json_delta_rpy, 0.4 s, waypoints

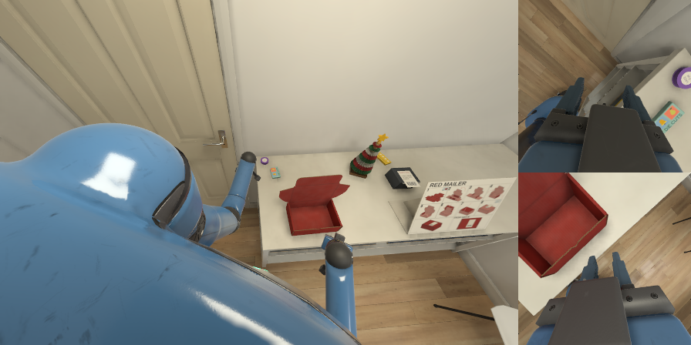R 439 -94 158, 54 -4 -84, 13 -98 14, 30. L 512 480 81, 9 33 -94, 97 -26 0, 73. Base. Camera 91 41 912, 48 36 -80, 60 -80 0

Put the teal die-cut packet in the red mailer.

{"right": {"position": {"x": -1.3, "y": 1.6, "z": 0.7}, "rotation": {"roll": -0.1, "pitch": -0.1, "yaw": 0.0}}, "left": {"position": {"x": -1.0, "y": 1.5, "z": -0.1}, "rotation": {"roll": -0.1, "pitch": -0.1, "yaw": 0.0}}, "base": {"forward": -13.5, "left": 50.4, "turn_left": -7.5}}
